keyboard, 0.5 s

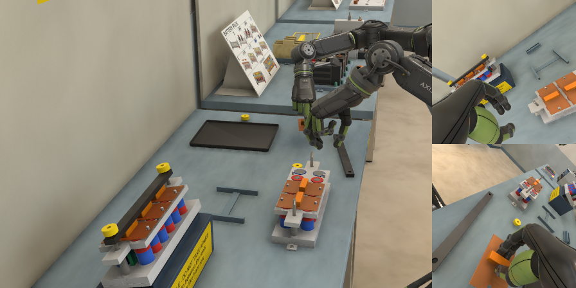R 272 738 1834, 1 100 1, -8 1 -100, 10, tips 15 34 125, 23 59 126, 6 60 125, -10 43 56, -22 42 51. L 221 535 1198, 0 100 0, 98 0 -19, 21, tips 15 -29 124, 23 -65 125, 6 -65 126, -10 -40 66, -21 -39 59. Base. Camera 822, -2 40 91, 100 4 0

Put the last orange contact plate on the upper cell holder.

R> a11 r28 s77 e21 x10 L> d1 r3 s4 x1
